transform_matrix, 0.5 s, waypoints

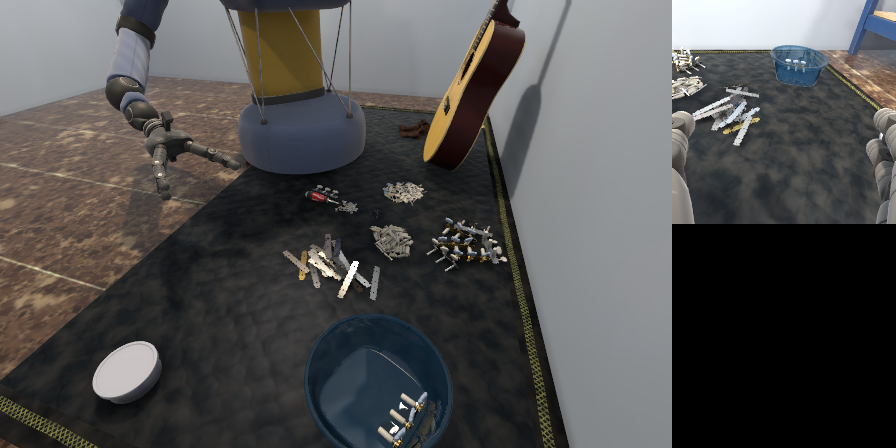R 508 -466 235, 87 35 -34, 40 -92 7, 152, tips 0 -92 177, 15 90 178, -15 90 178. Camera 1235 -465 588, -70 35 -62, 46 89 -1
matrix: 0.287 0.395 0.873 0.508 0.192 -0.916 0.352 -0.466 0.939 0.067 -0.339 0.235; gripper: 0.152; thumb: 0.000 -0.092 0.177; index: 0.015 0.090 0.178; middle: -0.015 0.090 0.178

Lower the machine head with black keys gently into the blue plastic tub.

matrix: 0.288 0.395 0.872 0.509 0.193 -0.916 0.352 -0.465 0.938 0.067 -0.340 0.178
